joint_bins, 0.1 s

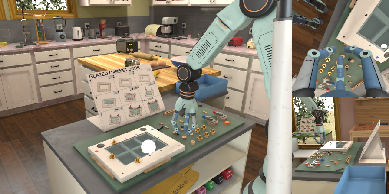R joints -3 9 127 0 36 3, 356 22 98, 1 1 -100, 100 -1 1, 26, tips 0 -21 147, 18 11 147, -18 10 146. Torso joints 274. Base. Camera -227 728 586, 71 -60 -35, -64 -77 0

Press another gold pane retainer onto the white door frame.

140 129 130 131 125 113 46 128 128 128 128 128 128 128 128 128 128 128 128 128
